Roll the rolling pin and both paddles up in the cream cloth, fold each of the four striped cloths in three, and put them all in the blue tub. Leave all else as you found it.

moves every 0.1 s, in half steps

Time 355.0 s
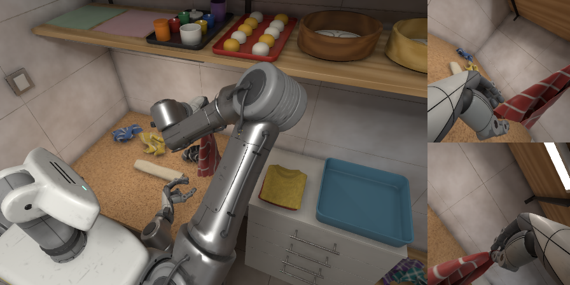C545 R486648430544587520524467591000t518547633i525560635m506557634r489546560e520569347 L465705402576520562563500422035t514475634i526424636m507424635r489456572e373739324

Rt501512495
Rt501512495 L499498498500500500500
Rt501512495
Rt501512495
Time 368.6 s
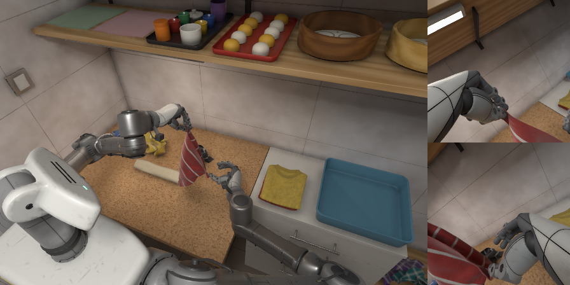C545 R491701417429535561565500576040t514523634i525579635m507578635r489543571e565682300 L466657434534589529447544427000t517455635i527445636m505449635r489454560e369675429

Lt502479492
Lt502479492
Re496510498 Lt502479492
R499498498 Lt502479492
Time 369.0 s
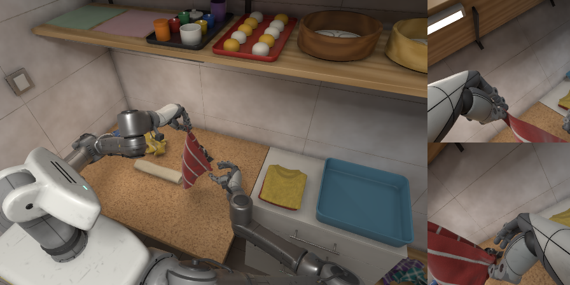C545 R491701417429535561565500576040t514522634i526579635m507579635r489543571e565683300 L466657434534589529447544427000t517455635i527445636m505449635r489454560e369675429

R501498497e493516492 Lt502479492
Lt502479492
Lt502479492
Lt502479492
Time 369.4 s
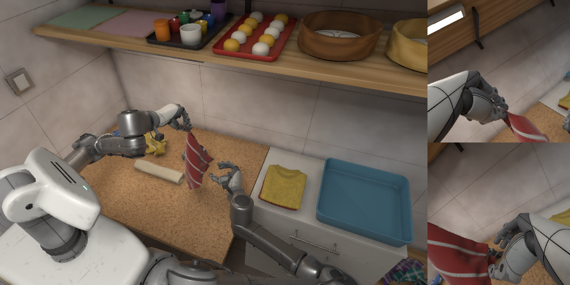C545 R492701417429535561565500576040t514522634i526579635m507579635r489543571e564685299 L466657434534589529447544427000t517455635i527445636m505449635r489454560e369675429

Lt502479492
Lt502479492
Lt502479492
Lt502479492
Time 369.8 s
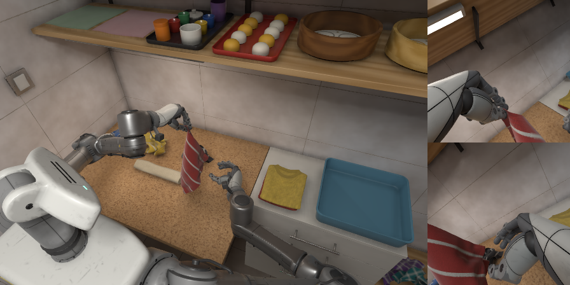C545 R492701417429535561565500576040t514522634i526579635m507579635r489543571e564685299 L466657434534589529447544427000t517455635i527445636m505449635r489454560e369675429

Lt502479492
Lt502479492
Lt502479492
Lt502479492
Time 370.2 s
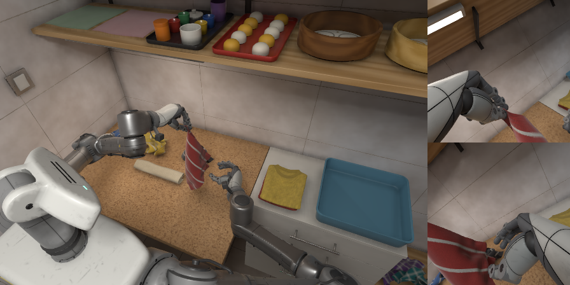C545 R492701417429535561565500576040t514522634i526579635m507579635r489543571e564685299 L466657434534589529447544427000t517455635i527445636m505449635r489454560e369675429

R498498497 Lt502479492
R503500494 Lt502479492
R508502491501500502500e494518481 Lt502479492
R517506486502500503500e487530466 Lt502479492
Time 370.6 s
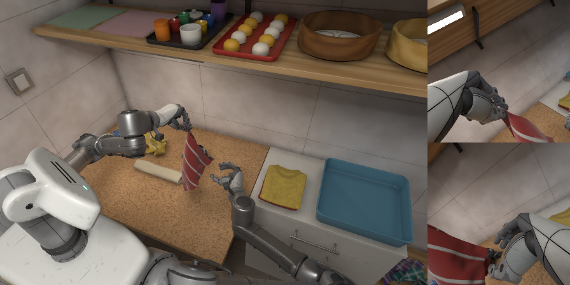C545 R493702416428534561565500576040t514522634i526579635m507579635r489543571e564686297 L466657434534589529447544427000t517455635i527445636m505449635r489454560e369675429

R521508481e484534456 Lt502479492
R525508479504500502500e483532454 Lt502479492
R523508480e482532455 Lt502479492
R523508480504500502500e480532456 Lt502479492
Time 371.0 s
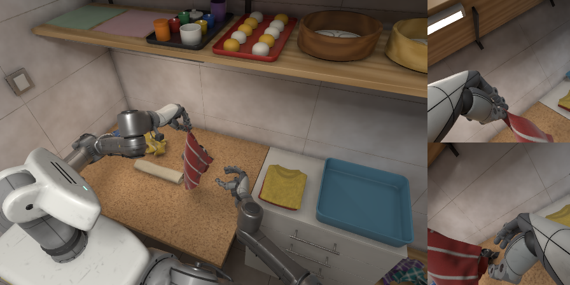C545 R498703412428532561565500576040t514523634i526579635m507579635r489543571e561692287 L466657434534589529447544427000t517455635i527445636m505449635r489454560e369675429

R521508481502500503500e479528459 Lt502479492
R516506484502500503500e484522468 Lt502479492
R512504489e488516479 Lt502479492
Lt502479492
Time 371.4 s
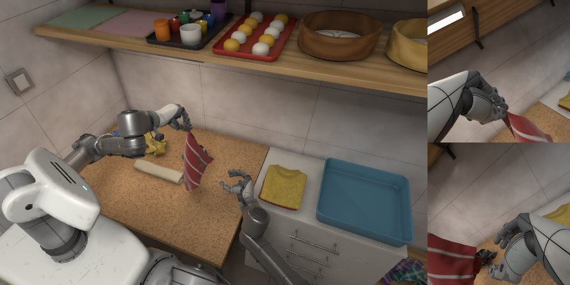C545 R502705409427530562564500576040t514523634i526579635m507579635r489543571e558696280 L466657434534589529447544427000t517455635i527445636m505449635r489454560e369675429

Lt502479492
Lt502479492
Lt502479492
Lt502479492
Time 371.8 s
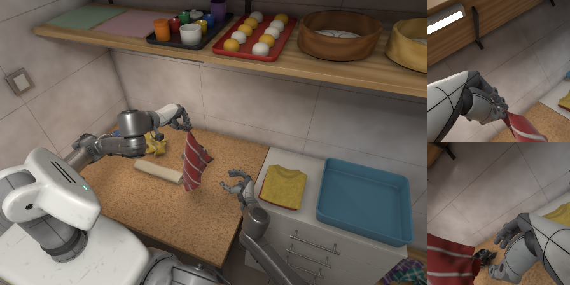C545 R502705409427530562565500576040t514523634i526579635m507579635r489543571e558697279 L466657434534589529447544427000t517455635i527445636m505449635r489454560e369675429

Lt502479492
Lt502479492
R497496499 Lt502479492
Lt502479492
